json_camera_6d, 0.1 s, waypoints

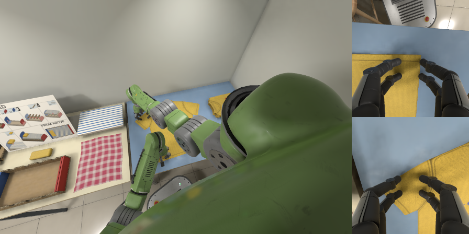R -236 -6 941, 0 53 85, 95 -26 16, 37, tips 18 -26 147, 18 27 147, -18 27 147, -18 -27 147. L -94 242 787, 0 53 85, -95 26 -16, 38, tips 18 27 146, 18 -27 146, -18 -27 146, -18 27 146. Base. Head -36 58. Camera 1597, 0 -53 -85
{"right": {"position": [-0.236, -0.006, 0.941], "rotation": [-0.300, -0.810, 0.503, 0.954, -0.256, 0.157], "gripper": 0.037, "thumb": [0.018, -0.026, 0.147], "index": [0.018, 0.027, 0.147], "middle": [-0.018, 0.027, 0.147], "ring": [-0.018, -0.027, 0.147]}, "left": {"position": [-0.094, 0.242, 0.787], "rotation": [0.305, 0.809, -0.503, -0.952, 0.258, -0.162], "gripper": 0.038, "thumb": [0.018, 0.027, 0.146], "index": [0.018, -0.027, 0.146], "middle": [-0.018, -0.027, 0.146], "ring": [-0.018, 0.027, 0.146]}, "base": [0.000, 0.000, 0.000], "head": [-0.627, 1.010]}

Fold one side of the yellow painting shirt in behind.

{"right": {"position": [-0.236, -0.006, 0.942], "rotation": [-0.300, -0.811, 0.502, 0.954, -0.256, 0.158], "gripper": 0.036, "thumb": [0.018, -0.027, 0.147], "index": [0.018, 0.027, 0.147], "middle": [-0.018, 0.027, 0.147], "ring": [-0.018, -0.027, 0.147]}, "left": {"position": [-0.094, 0.243, 0.788], "rotation": [0.293, 0.813, -0.503, -0.956, 0.249, -0.154], "gripper": 0.038, "thumb": [0.018, 0.026, 0.146], "index": [0.018, -0.027, 0.146], "middle": [-0.018, -0.027, 0.146], "ring": [-0.018, 0.027, 0.146]}, "base": [0.000, 0.000, 0.000], "head": [-0.612, 0.993]}
